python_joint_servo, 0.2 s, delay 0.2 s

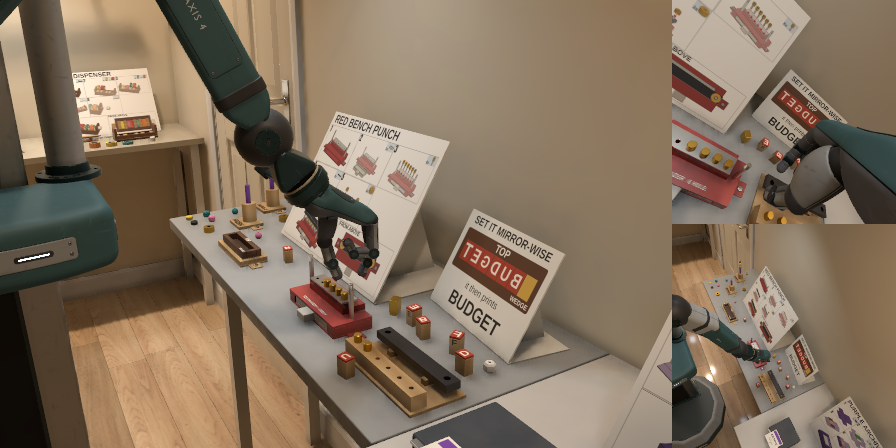R joints -76 34 121 -12 1, 167 508 119, -1 1 -100, 24 97 0, 11, tips 15 28 125, 16 66 125, 6 44 74. Torso joints 666. Base. Camera 897 98 474, -84 45 -32, 48 88 -3
arm.servo_j([-1.334, 0.585, 2.114, -0.208, 0.011])
arm.gripper.move(0.011)
arm.move_thumb(0.015, 0.028, 0.125)
arm.move_index(0.016, 0.066, 0.125)
arm.move_middle(0.006, 0.044, 0.074)
torso.move(0.666)
base.move(0.000, 0.000, 0.000)

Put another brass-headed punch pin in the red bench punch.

arm.servo_j([-1.200, 0.719, 2.068, -0.295, 0.001])
arm.move_thumb(0.015, 0.029, 0.125)
arm.move_index(0.015, 0.066, 0.125)
